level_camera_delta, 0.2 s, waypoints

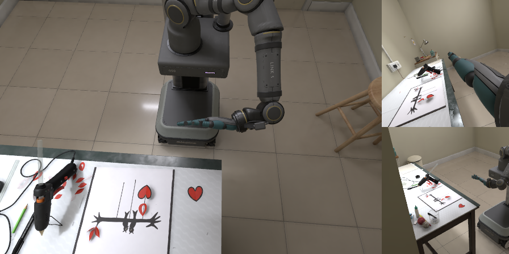R 22 534 200, -58 33 -74, -81 -14 57, 23, tips 46 87 63, 22 118 84, 3 126 89. Camera 1410, -1 90 43, 100 1 0

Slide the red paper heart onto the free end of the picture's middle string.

R531531453505481492501t500500500i501502497m500503496
